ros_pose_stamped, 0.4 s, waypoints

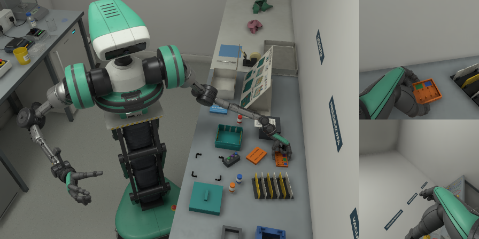R 433 -222 392, 42 90 14, 86 -44 26, 96, tips 15 -12 123, 21 106 124, 4 106 125, -13 107 122, -28 104 102. L 316 694 14, 53 -24 -81, -42 -91 -1, 39, tips 16 -10 125, 15 -84 126, 6 -44 75, -9 -41 66, -21 -39 60. Base. Camera 1136 -78 1329, -69 19 -70, 30 95 -4
right_pose: {position: {x: 0.4327, y: -0.2217, z: 0.3916}, orientation: {x: -0.501, y: -0.423, z: -0.684, w: 0.319}}
right_gripper: {position: 0.0960}
right_thumb: {thumb_x: 0.0149, thumb_y: -0.0120, thumb_z: 0.1231}
right_index: {index_x: 0.0211, index_y: 0.1056, index_z: 0.1242}
right_middle: {middle_x: 0.0039, middle_y: 0.1063, middle_z: 0.1253}
right_ring: {ring_x: -0.0125, ring_y: 0.1067, ring_z: 0.1216}
right_little: {little_x: -0.0281, little_y: 0.1044, little_z: 0.1022}
left_pose: {position: {x: 0.3158, y: 0.6943, z: 0.0139}, orientation: {x: 0.930, y: -0.203, z: 0.300, w: 0.063}}
left_gripper: {position: 0.0389}
left_thumb: {thumb_x: 0.0165, thumb_y: -0.0100, thumb_z: 0.1246}
left_index: {index_x: 0.0151, index_y: -0.0839, index_z: 0.1257}
left_middle: {middle_x: 0.0060, middle_y: -0.0438, middle_z: 0.0746}
left_ring: {ring_x: -0.0095, ring_y: -0.0405, ring_z: 0.0659}
left_little: {little_x: -0.0212, little_y: -0.0391, little_z: 0.0600}
base: {forward: 0.0000, left: 0.0000, turn_left: 0.000}

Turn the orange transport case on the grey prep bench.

right_pose: {position: {x: 0.4327, y: -0.2211, z: 0.3914}, orientation: {x: -0.501, y: -0.423, z: -0.684, w: 0.319}}
left_pose: {position: {x: 0.3160, y: 0.6940, z: 0.0123}, orientation: {x: 0.930, y: -0.203, z: 0.299, w: 0.063}}
left_gripper: {position: 0.0210}
left_thumb: {thumb_x: 0.0157, thumb_y: -0.0273, thumb_z: 0.1224}
left_index: {index_x: 0.0162, index_y: -0.0670, index_z: 0.1234}
left_middle: {middle_x: 0.0060, middle_y: -0.0439, middle_z: 0.0699}
left_ring: {ring_x: -0.0102, ring_y: -0.0405, ring_z: 0.0613}
left_little: {little_x: -0.0202, little_y: -0.0391, little_z: 0.0566}
base: {forward: -0.0001, left: 0.0000, turn_left: 0.000}
